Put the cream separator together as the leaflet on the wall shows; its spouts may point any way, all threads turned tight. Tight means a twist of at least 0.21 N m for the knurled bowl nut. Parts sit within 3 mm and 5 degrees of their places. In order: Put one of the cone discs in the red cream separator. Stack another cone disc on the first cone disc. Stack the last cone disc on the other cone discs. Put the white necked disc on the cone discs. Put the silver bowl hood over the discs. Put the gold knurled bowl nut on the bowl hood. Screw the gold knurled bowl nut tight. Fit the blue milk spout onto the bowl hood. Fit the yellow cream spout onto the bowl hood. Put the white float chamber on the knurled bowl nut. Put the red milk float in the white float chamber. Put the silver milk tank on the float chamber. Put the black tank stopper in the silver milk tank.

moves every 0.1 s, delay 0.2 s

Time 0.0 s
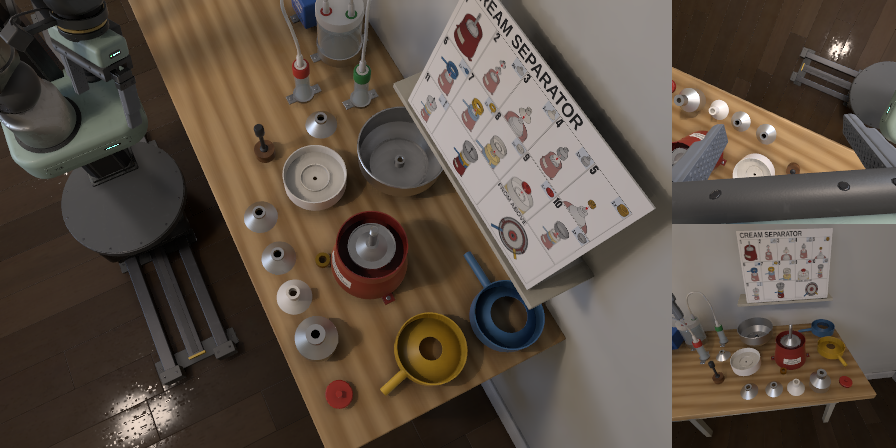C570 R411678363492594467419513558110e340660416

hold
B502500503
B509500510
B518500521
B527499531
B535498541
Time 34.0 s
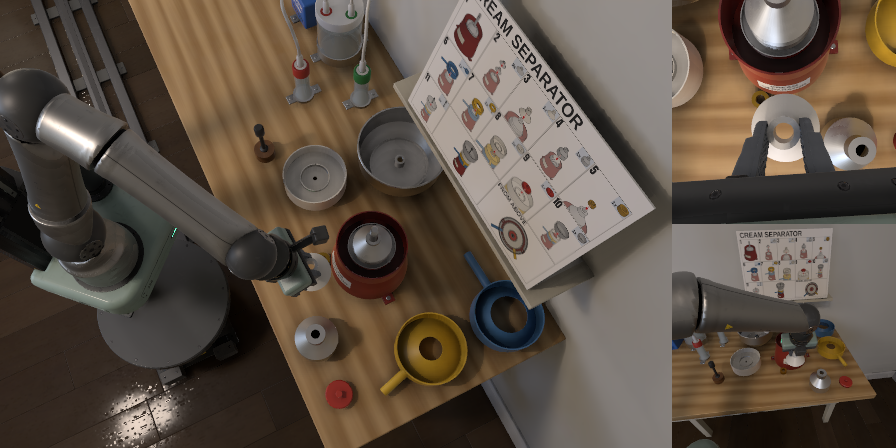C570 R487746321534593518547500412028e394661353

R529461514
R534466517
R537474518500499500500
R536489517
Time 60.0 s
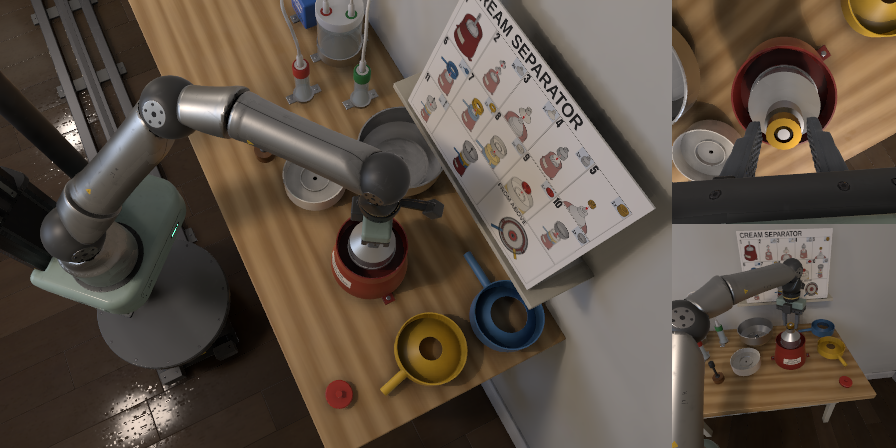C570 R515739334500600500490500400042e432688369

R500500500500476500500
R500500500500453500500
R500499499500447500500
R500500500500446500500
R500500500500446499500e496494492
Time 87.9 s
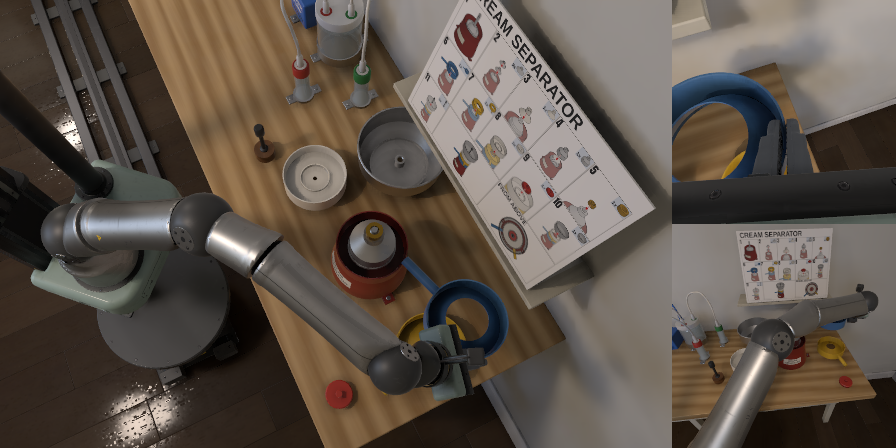C570 R559740278571569514520499402005e445697323

R471469530500490500500
R474472535500491501500
R477478541500491501500
R478484545500491501500
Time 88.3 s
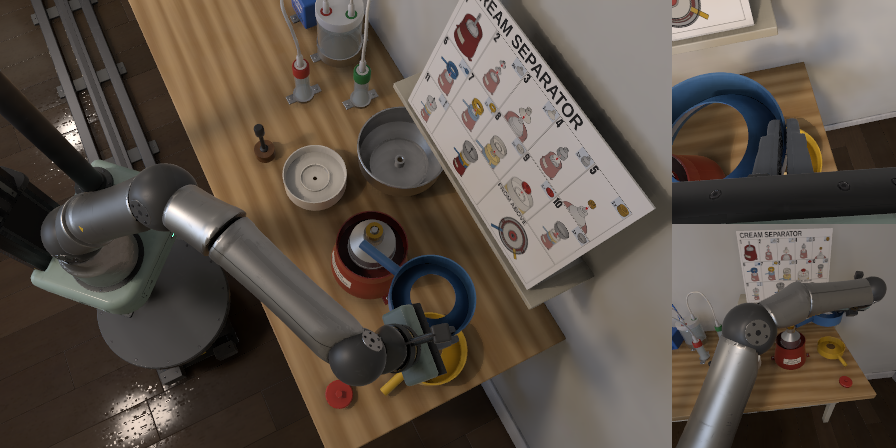C570 R544725287569569524533499406005e433683329

R479493548500491501500
R480501547501491501500
R483509540501492501500
R485515530500494501500
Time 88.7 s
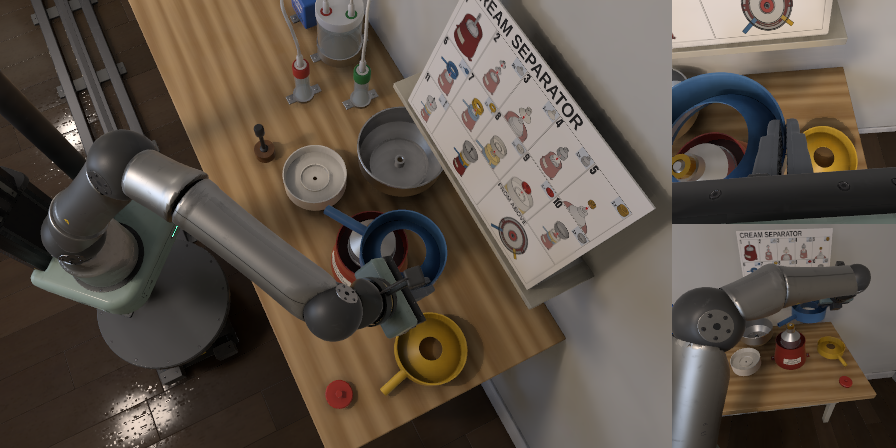C570 R534718306564569533546499411005e421673337

R489516519500496500500
R494512510500497500500
R497507504
hold
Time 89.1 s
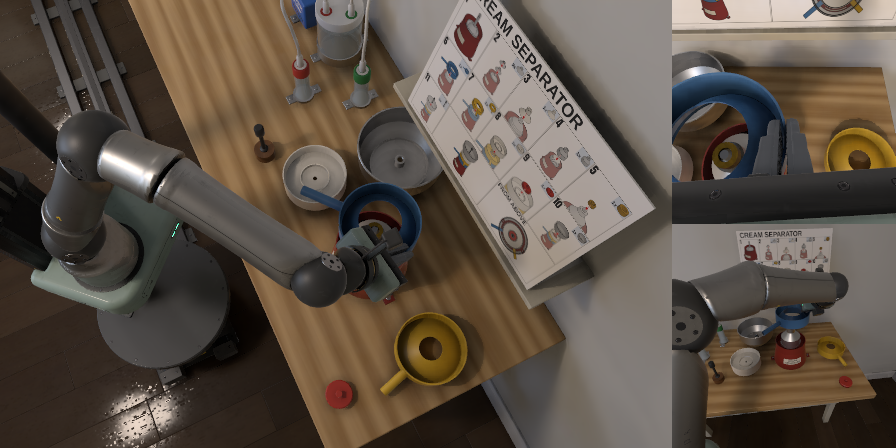C570 R527724320561569539554499416005e414669341

hold
hold
R500508500
R500518500e505502504
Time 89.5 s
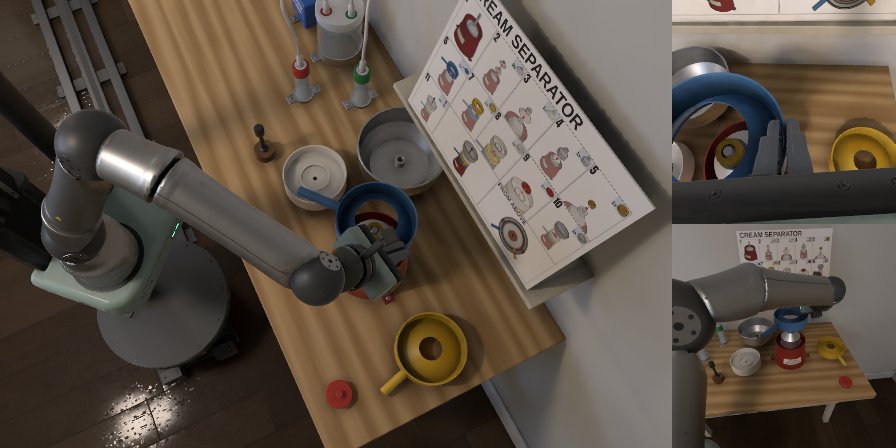C570 R526725321560570539555500417005e413668341

R500526500
R500530501
R500532500
R500531500
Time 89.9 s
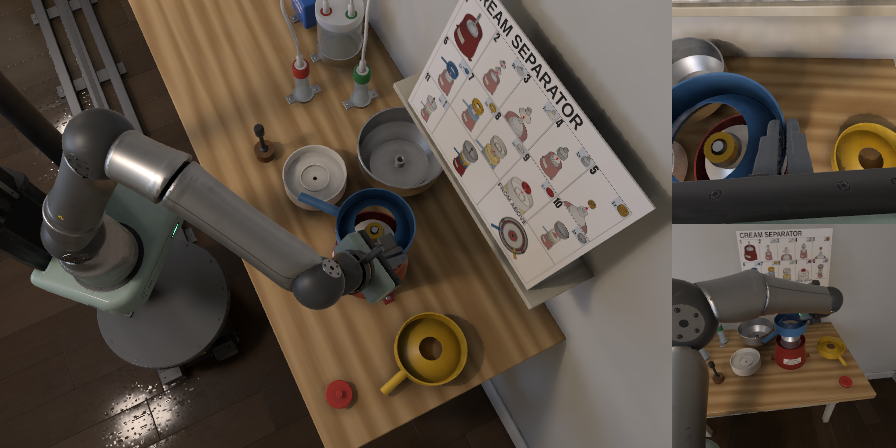C570 R526734321560570539555500417005e415669342

R500527499
R500522500
R500515500
R500509500
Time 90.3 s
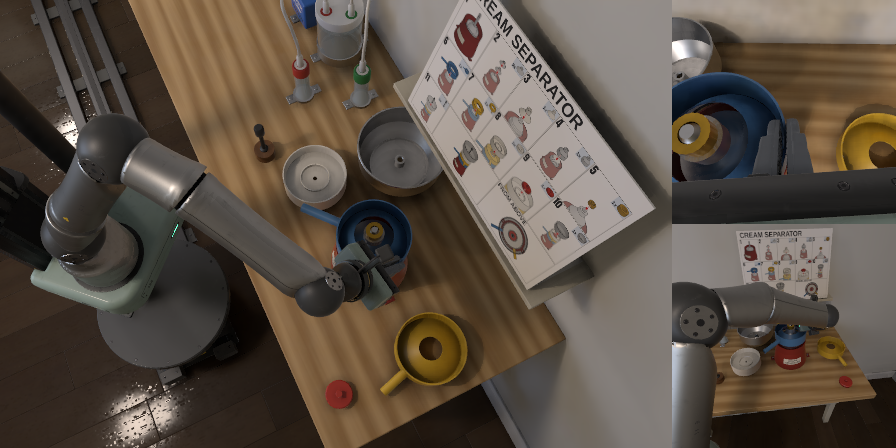C570 R527747321560570539555500417005e419672342

hold
R499501500
hold
hold
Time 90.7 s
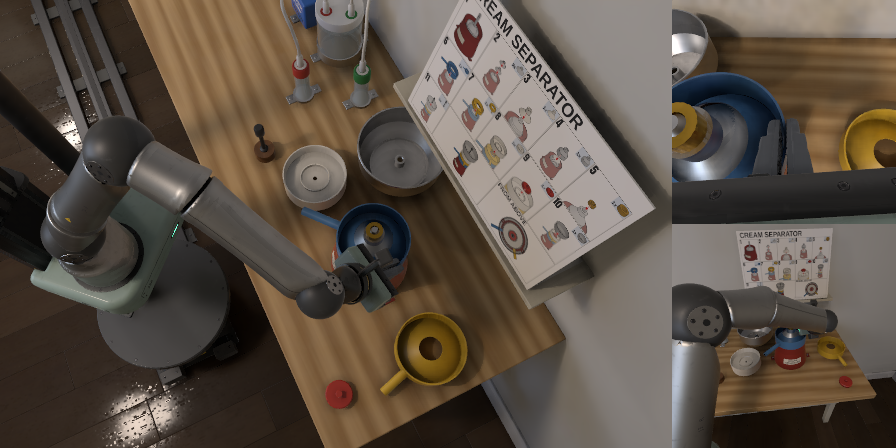C570 R527751321560570539555499417005e421673341

R500501500500500500510
hold
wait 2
R498493499
R496486496
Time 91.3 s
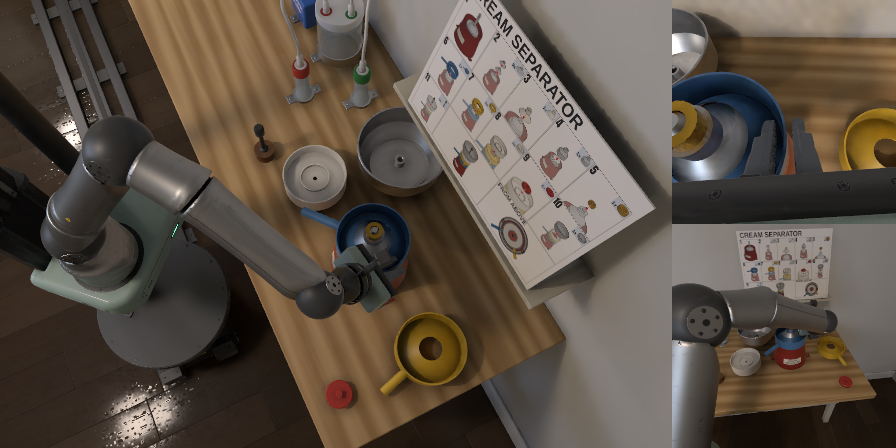C570 R526751321560570539555499417015e421673341

R495481490
R497481483499501501500
R502486473498504502500
R507496464498507504500e514510496
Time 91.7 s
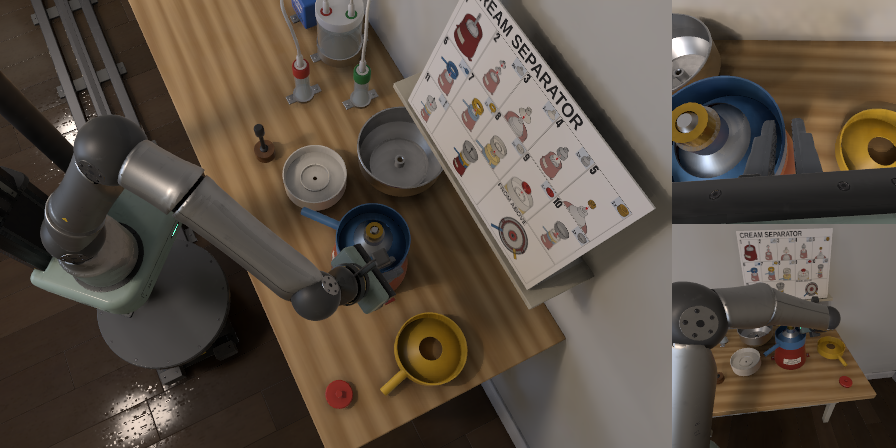C570 R525746319560570539555499417015e419671341

R513507459498509505500e524517495
R517515457497510506503
R519521457497510506500
R519526460497510506505
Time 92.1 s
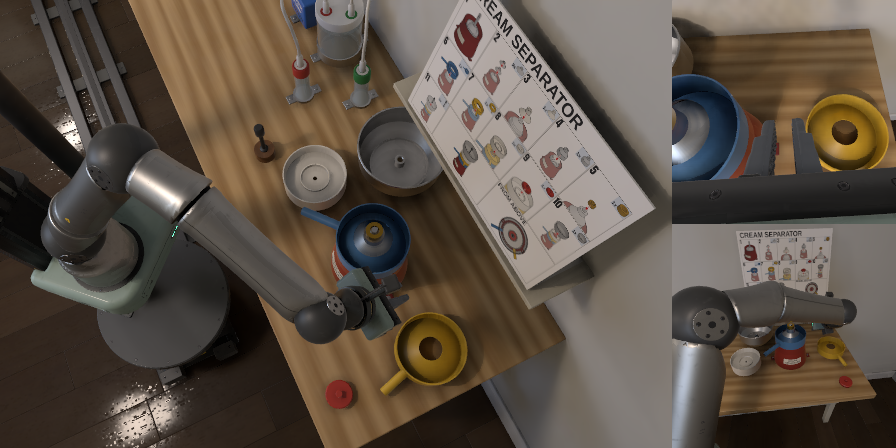C570 R528743304559574531547500412015e424675338

R519529462497510506500
R519530464498511506500
R518531466498511506500
R516531469498509506500
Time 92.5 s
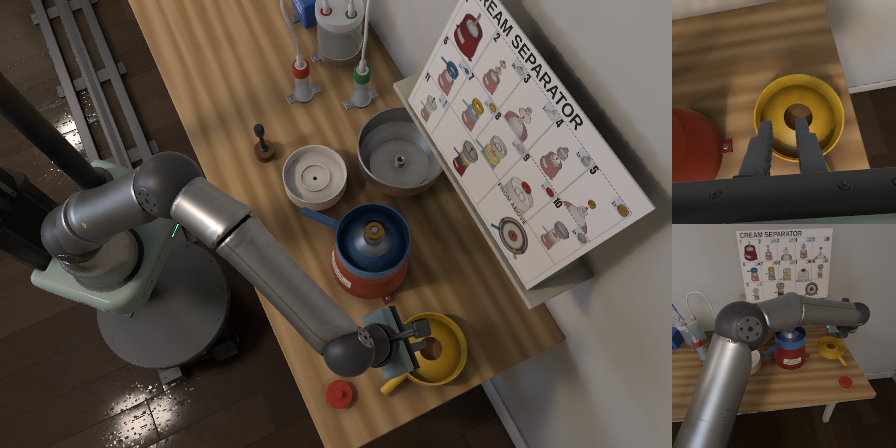C570 R536754286555581519533500406021e437687333

R514528475499508505500
R511523481499507503500
R508517488499504502500
R505513493500502501500
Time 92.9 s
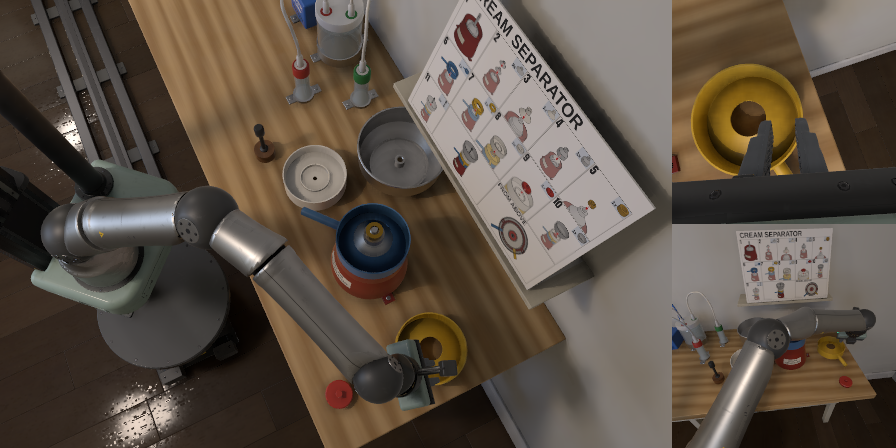C570 R544768272549586510519500402021e448702326

R503507497500501500500
hold
hold
hold
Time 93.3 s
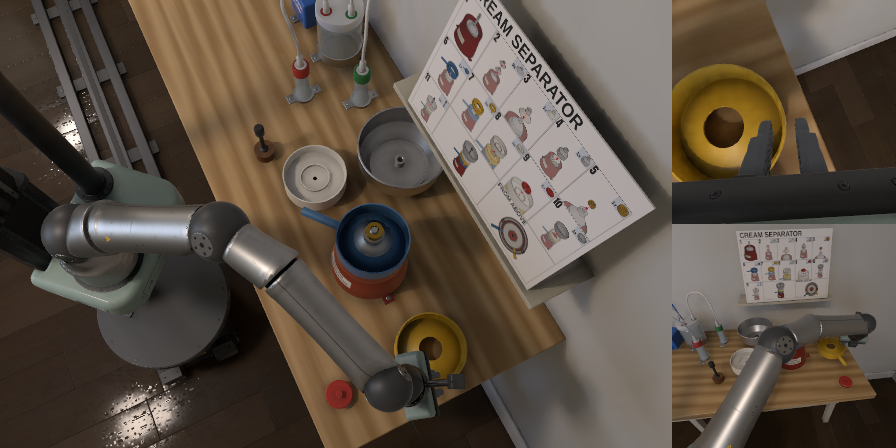C570 R546774269548587508515500401021e451707323

R502507501
R505514502
R507519502
R506519501e507514501
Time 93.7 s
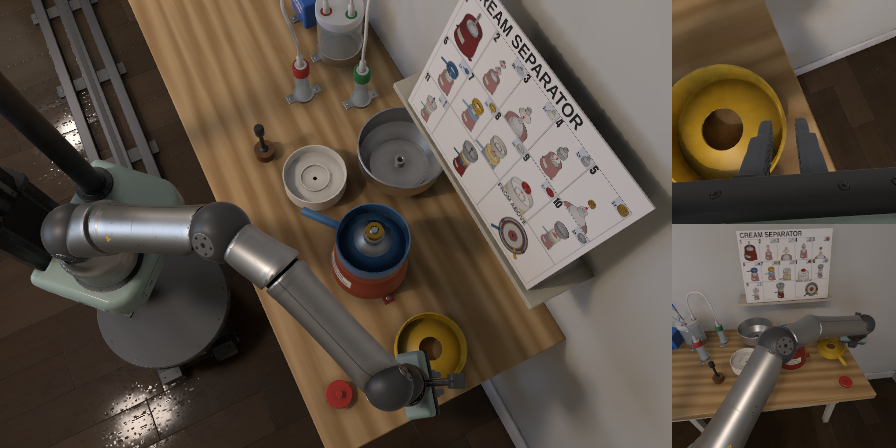C570 R547776269548587507515500401021e451708323

R504514500e506511501
R503509501e503506500
R501504500
hold
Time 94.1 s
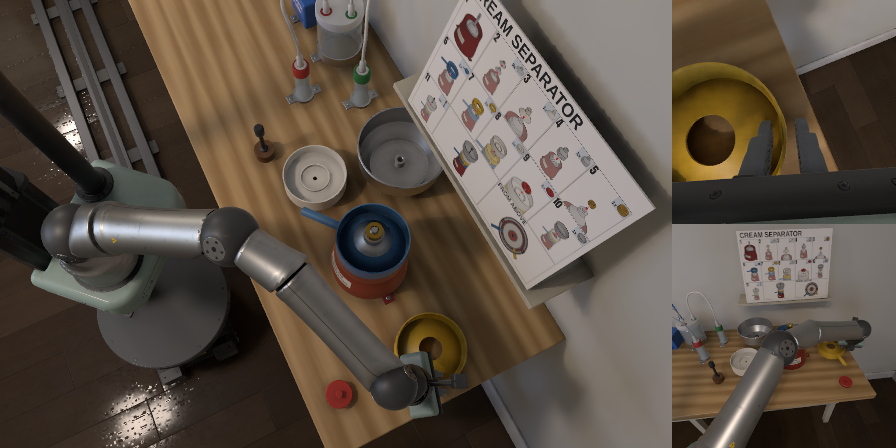C570 R549783270548587507515500401021e454713323

hold
R500500500500500500479
hold
hold
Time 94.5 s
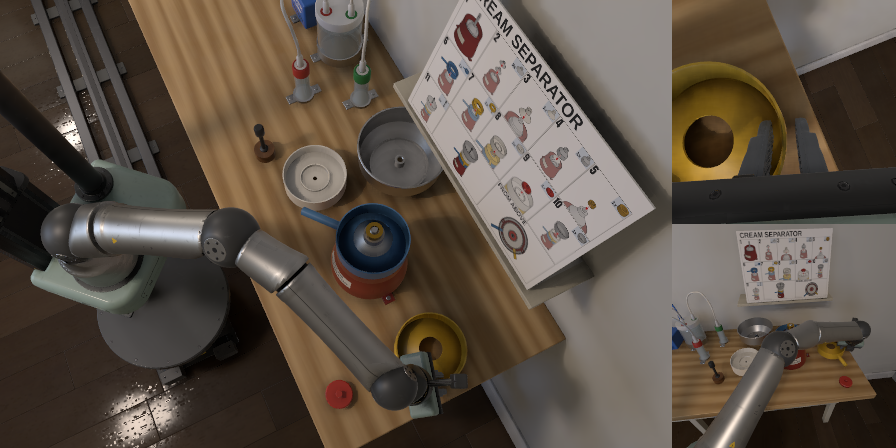C570 R550783270548587507515500401021e454714323

hold
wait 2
R500492501
R499483502
R499471504500499500500
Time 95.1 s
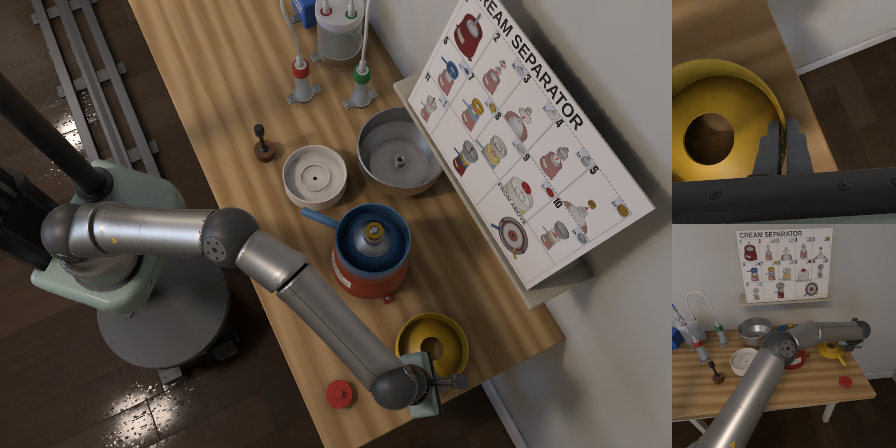C570 R550783270548587507515500401005e454714323

R498463507500498500500
R496456511500496501500
R494452515500495500500
R492452517501496500500
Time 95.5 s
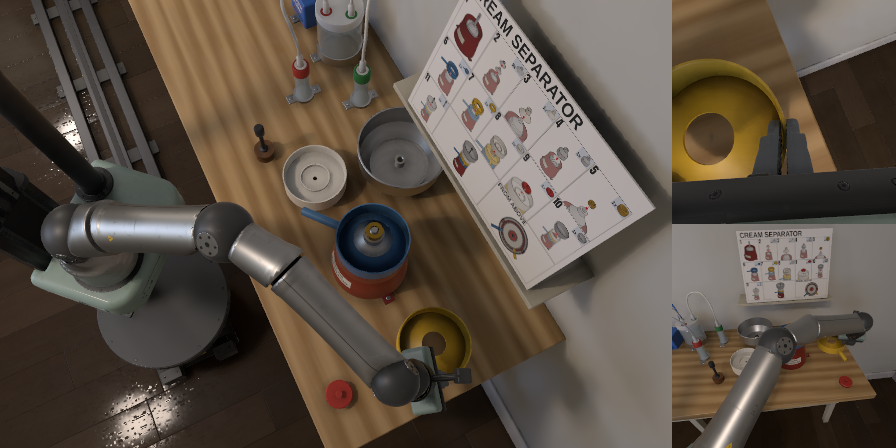C570 R549772271548587508516500401005e452708324

R491454520501496500500
R490456523500495500500e488480514
R488457525500496500500
R486459528500496501500
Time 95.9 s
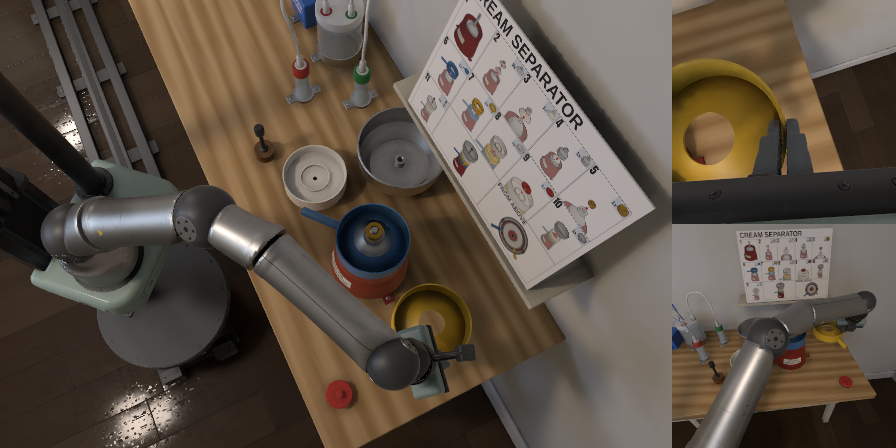C570 R546751279547587511523500403005e446698327

R484462531500495501500
R482467534501495500500
R480471537501496500500
R478479540500496500500
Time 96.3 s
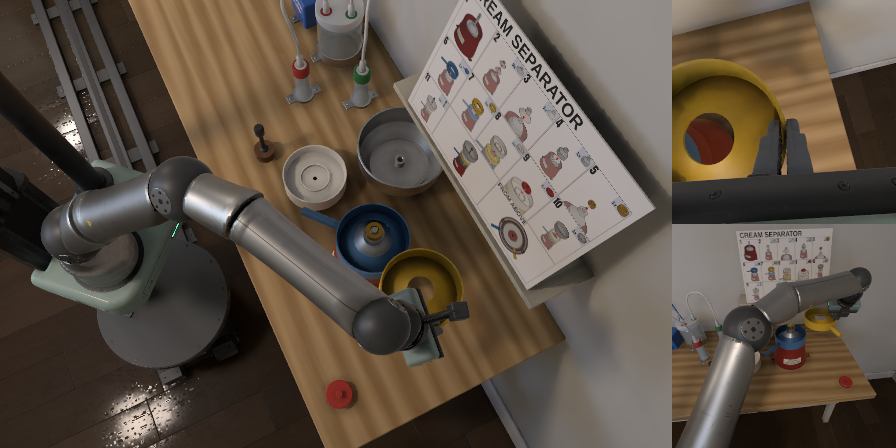C570 R540733291546588514530500405005e439688335

R477489542500496501500
R478500538500496501500
R481508531500496500500
R488512521e486492513
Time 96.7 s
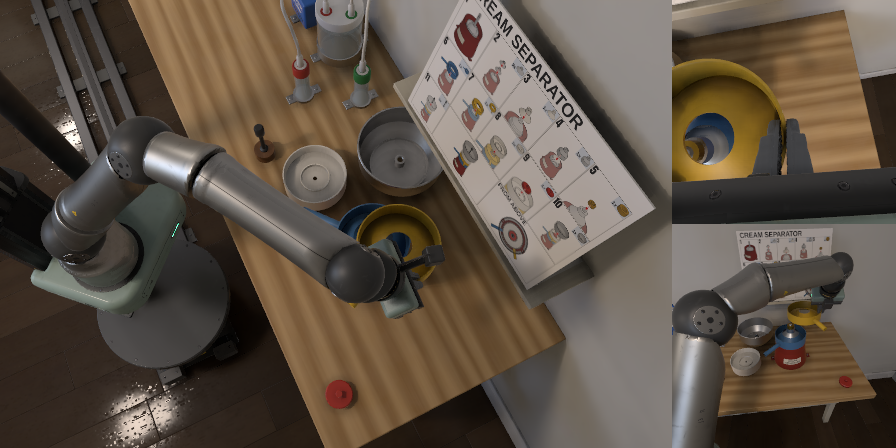C570 R530723309546587517536500407005e426677346

R494511512
R498508505500499501500
R498502501
hold
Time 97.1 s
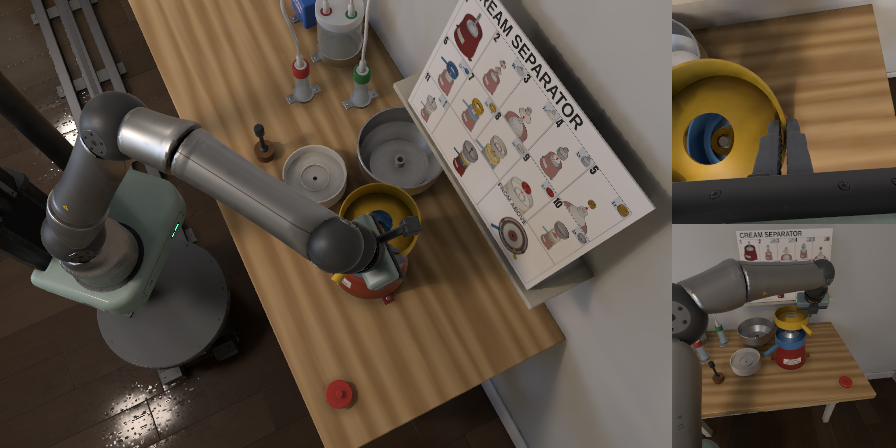C570 R524728319545587519539500408005e418672351

hold
R499504500501500500500
R498510499
R498519499501500500500
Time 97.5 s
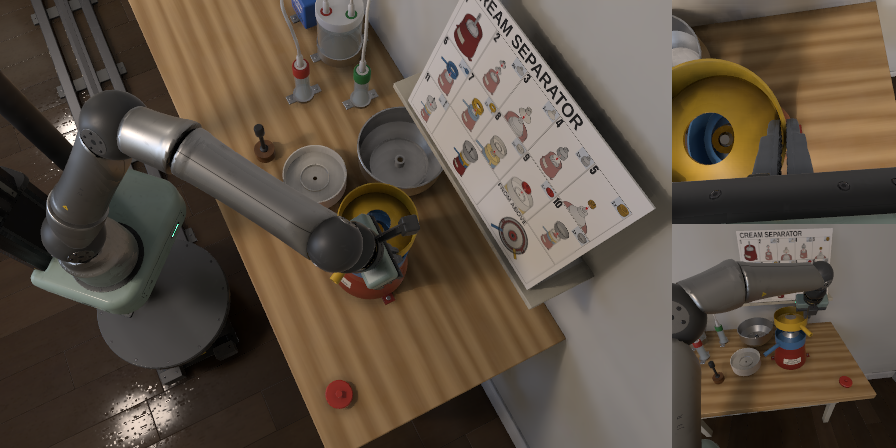C570 R524728319545587519540500408005e418672352

R499526500
R500526500
R500521500
R500514500
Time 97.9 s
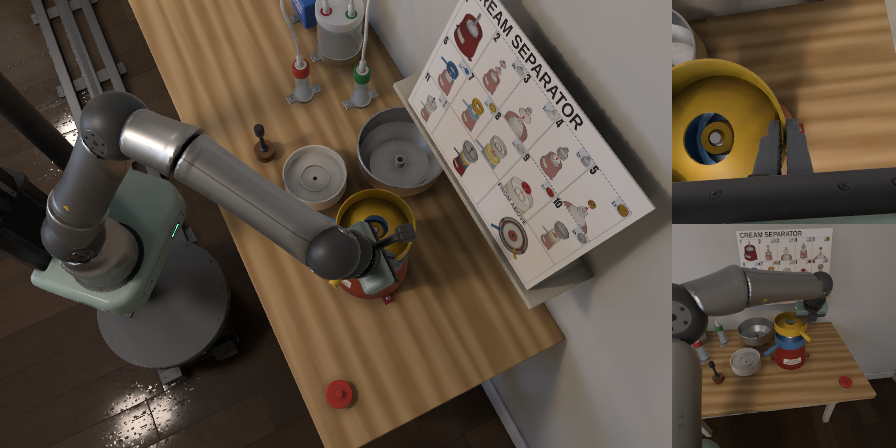C570 R523736319545587520540501408005e419673351

R500508500
R499504500
hold
hold
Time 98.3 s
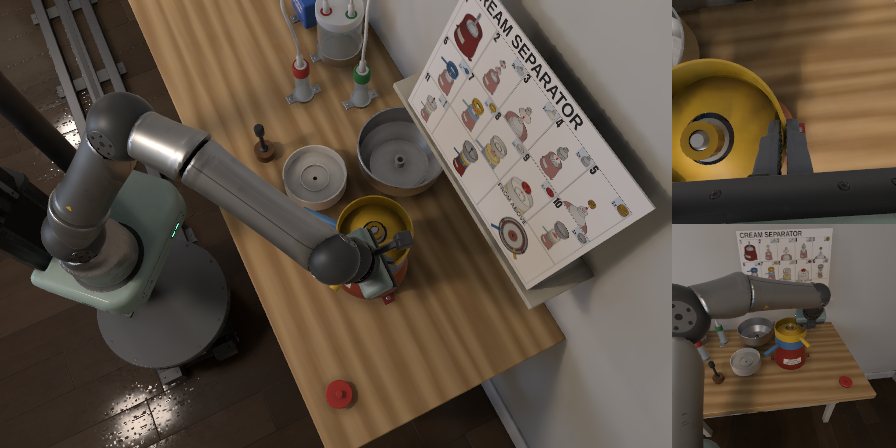C570 R523743319545587520540501408005e420674352

R500501500500500500517
hold
hold
hold
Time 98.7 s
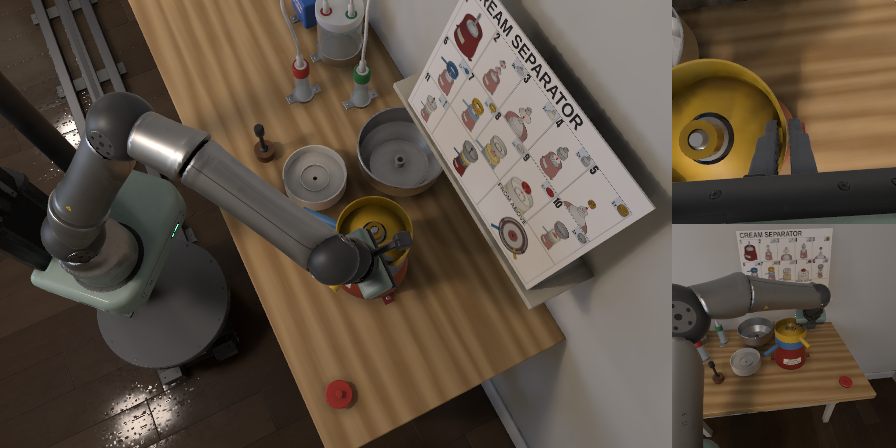C570 R523744319545587520540501408021e420674352

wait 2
R498491499
R495483499
R490477503
R485475510500499501500
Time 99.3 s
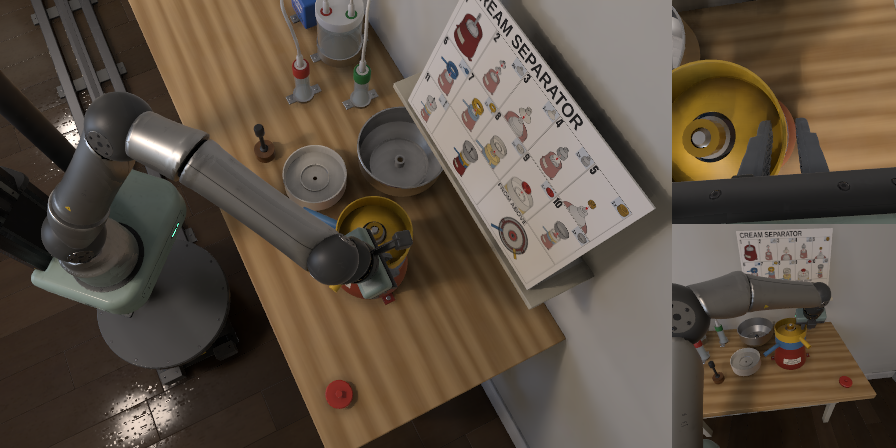C570 R522741319545587520540501408022e420673351

R477478521500495501500
R470485531499491501500
R466493538499488501500e463484502
R465501541499488502500e464486499
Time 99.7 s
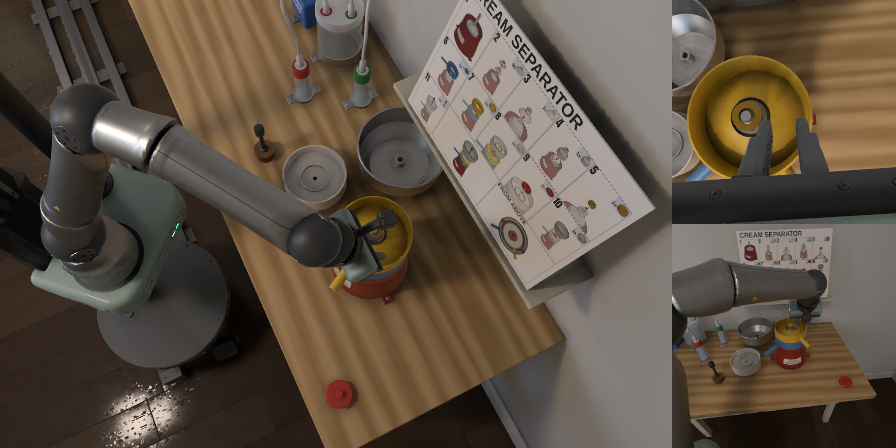C570 R514731325543588522545501410022e410668351

R467509543499488502500
R468514544499488502500
R470520543499488502500
R472524542499488501500
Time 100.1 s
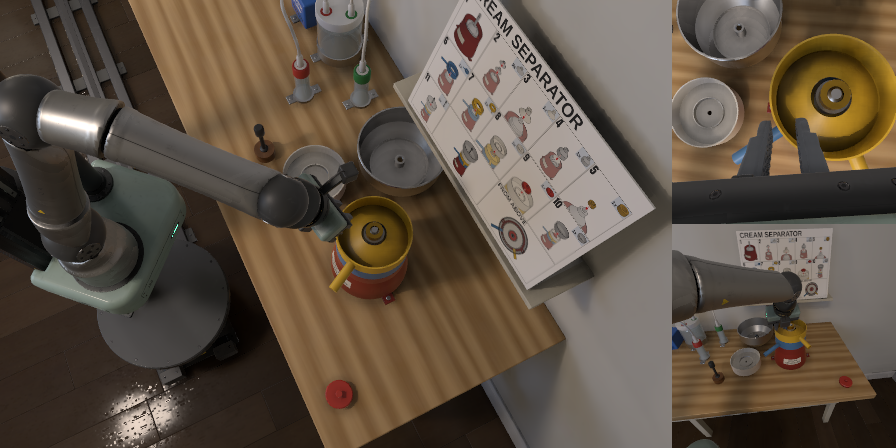C570 R499733344537589528560500420022e393661350

R473526540499488501500
R473529539499487502503
R475531538499488502500
R476533537499488501500
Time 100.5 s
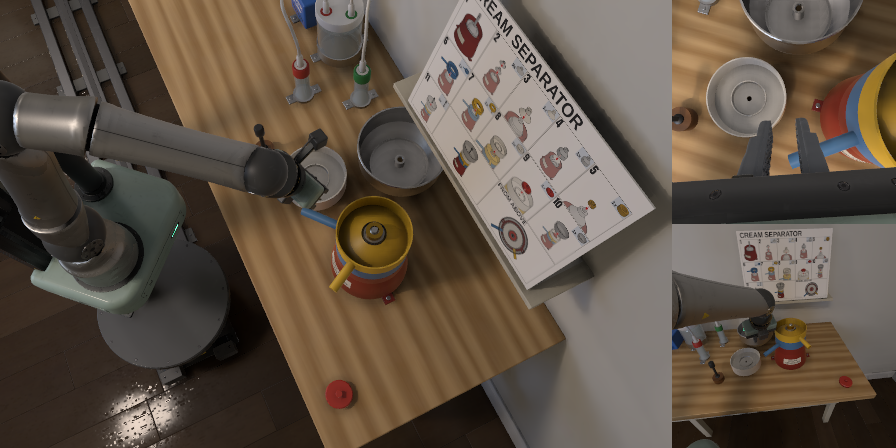C570 R486744362529590532574500433022e385659346

R476534536499488501500
R477534534499488501500
R481531530499490501500
R485527524499492500500
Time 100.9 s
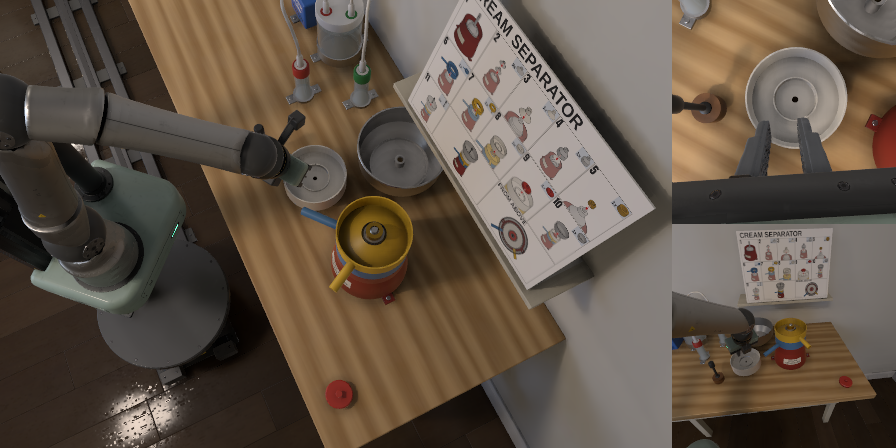C570 R475759379521591535585500448025e385659349

R490520516500494500500
R494514509500497501500
R497507505500499500500
R499502502
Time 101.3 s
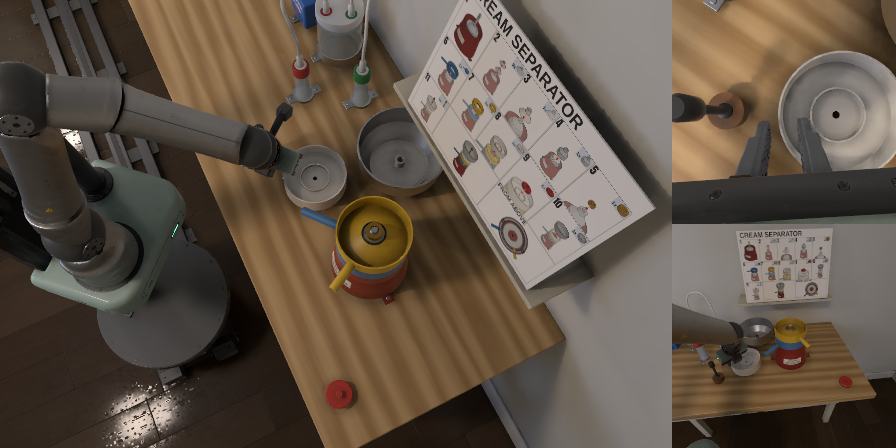C570 R469770388517592536591500458025e388661355

hold
hold
R501507501
R502515503e509505514
